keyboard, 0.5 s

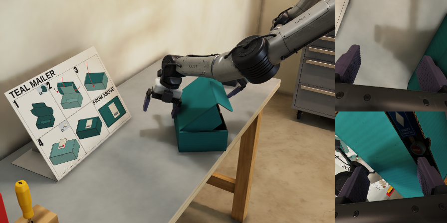R 196 603 1219, -75 66 -5, 64 68 -36, 80. L -21 687 1186, -31 95 -2, 95 31 7, 93. Base. Camera 778, 0 50 86, 100 -1 0

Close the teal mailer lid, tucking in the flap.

R> a20 f8 s15 i13 q12 l1 x1
